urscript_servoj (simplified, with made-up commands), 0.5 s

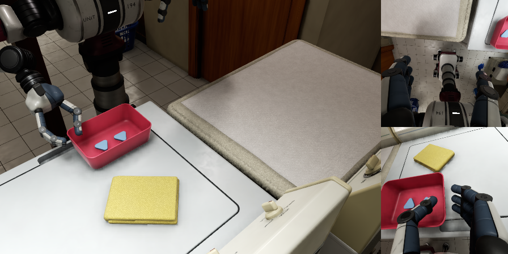R joints 146 88 39 134 55 54 -28, 521 -362 1129, 79 7 -61, 0 -99 -12, 28, tips 0 -24 145, 23 22 146, 0 22 146, -23 22 146. L joints 135 23 81 86 129 101 -26, 453 79 1320, 0 0 -100, 0 -100 0, 126, tips 0 76 145, 23 -74 147, 0 -74 147, -23 -74 147. Torso joints 266. Camera 1205 -544 1738, -55 49 -67, 66 75 1
right: servoj([2.5402, 1.5293, 0.6857, 2.3393, 0.9536, 0.9407, -0.4884])
right: rq_move(198)
right: set_thumb([0.000, -0.024, 0.145])
right: set_index([0.023, 0.022, 0.146])
right: set_middle([0.000, 0.022, 0.146])
right: set_ring([-0.023, 0.022, 0.146])
left: servoj([2.3486, 0.3939, 1.4178, 1.4972, 2.2559, 1.7676, -0.4528])
left: rq_move(0)
left: set_thumb([0.000, 0.076, 0.145])
left: set_index([0.023, -0.074, 0.147])
left: set_middle([0.000, -0.074, 0.147])
left: set_ring([-0.023, -0.074, 0.147])
set_torso([0.266])

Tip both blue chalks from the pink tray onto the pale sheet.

right: servoj([2.4121, 1.4085, 0.6206, 2.2675, 0.7700, 0.7942, -0.3042])
right: rq_move(231)
right: set_thumb([0.000, -0.016, 0.145])
right: set_index([0.023, 0.013, 0.147])
right: set_middle([0.000, 0.013, 0.147])
right: set_ring([-0.023, 0.013, 0.147])
